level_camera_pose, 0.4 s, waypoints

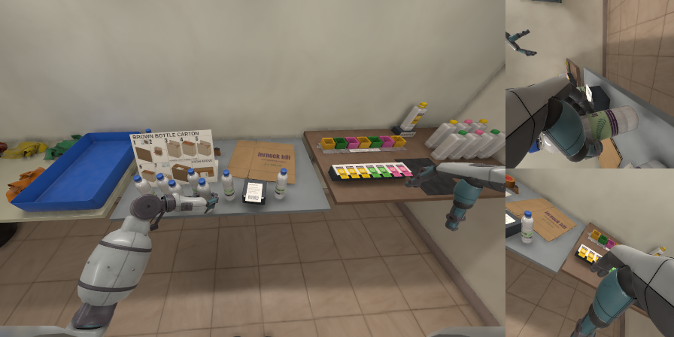R 506 408 267, 0 100 -7, 0 7 100, 119, tips 21 -14 152, 30 130 154, 6 130 155. L -206 634 439, 18 55 81, -97 -3 24, 43, tips 23 -20 153, 34 -85 155, 9 -82 155. Base. Head 0 46. Camera 1531, 0 72 70, 100 0 0
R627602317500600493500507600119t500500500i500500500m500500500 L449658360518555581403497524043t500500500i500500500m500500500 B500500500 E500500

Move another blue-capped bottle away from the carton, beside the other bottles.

R627602317499600493500507600119 L449661369518555581403497524028t499468493i497517496m499515494 E501500
